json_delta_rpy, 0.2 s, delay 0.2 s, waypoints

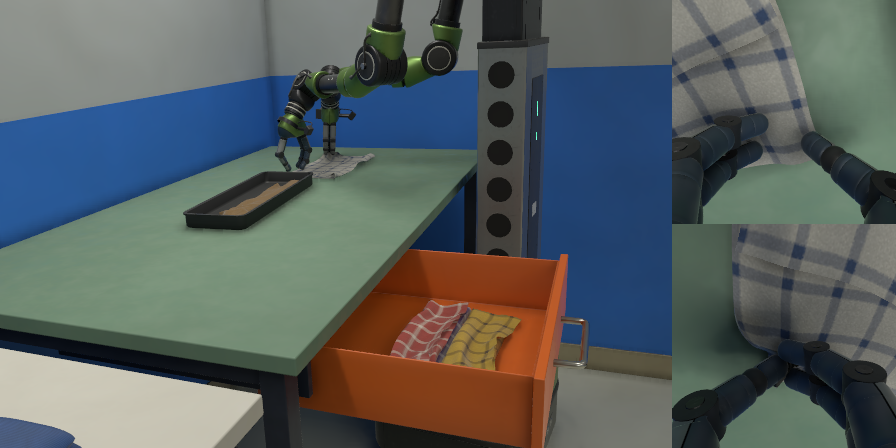R 518 -162 832, 4 7 -100, -47 88 5, 0, tips 0 -6 143, 12 4 146, -12 7 145. L 504 81 831, 4 -5 -100, 37 93 -3, 26, tips 0 21 145, 12 -20 147, -12 -23 147. Base. Camera -527 1688 1204, 47 -84 -28, -88 -47 -5

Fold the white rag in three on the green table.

{"right": {"position": {"x": 0.4, "y": 0.0, "z": -1.0}, "rotation": {"roll": 0.1, "pitch": 0.2, "yaw": 0.0}, "thumb": {"thumb_x": 0.0, "thumb_y": 16.9, "thumb_z": -9.5}, "index": {"index_x": 0.0, "index_y": -14.6, "index_z": -7.3}, "middle": {"middle_x": 0.0, "middle_y": -11.8, "middle_z": -5.6}}, "left": {"position": {"x": 1.5, "y": 7.7, "z": -2.0}, "rotation": {"roll": 1.0, "pitch": 1.5, "yaw": -5.9}, "grip": 0.32, "thumb": {"thumb_x": 0.0, "thumb_y": 8.4, "thumb_z": 0.6}, "index": {"index_x": 0.0, "index_y": -8.0, "index_z": 0.0}, "middle": {"middle_x": 0.0, "middle_y": -5.4, "middle_z": 0.2}}, "base": {"forward": 0.8, "left": -0.4, "turn_left": 0.0}}
